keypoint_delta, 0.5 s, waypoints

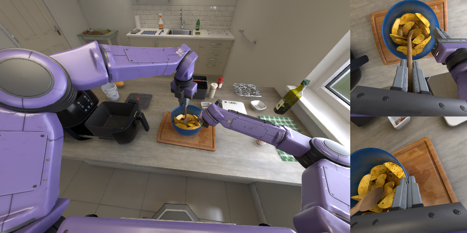R 169 521 437, 6 84 54, 92 17 -36, 5. L 41 364 408, 7 99 13, 85 1 -52, 11. Base. Head 2 48. Camera 641, 0 74 67, 100 0 0

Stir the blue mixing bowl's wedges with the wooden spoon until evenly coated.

R501501501503500500495499503 L521516525525490524544494513 B500500500 E500500
